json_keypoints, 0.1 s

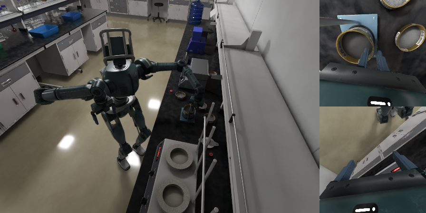R 274 -314 343, 0 0 -100, 0 100 0, 110. L 518 351 99, 1 0 -100, 97 26 1, 24. Base. Camera 938 -614 1070, -47 56 -69, 74 67 4
{"right": {"points": [273.8, -314.0, 462.7, 273.8, -379.0, 342.6, 273.9, -249.0, 342.7]}, "left": {"points": [517.7, 351.0, 218.8, 539.5, 357.0, 99.0, 497.3, 345.8, 98.7]}, "base": [0.0, 0.0, 0.000]}

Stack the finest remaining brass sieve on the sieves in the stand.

{"right": {"points": [273.6, -314.2, 462.7, 273.6, -379.2, 342.7, 273.7, -249.2, 342.7]}, "left": {"points": [530.1, 363.2, 247.6, 552.2, 369.2, 127.8, 509.9, 357.9, 127.4]}, "base": [-0.1, 0.0, 0.000]}
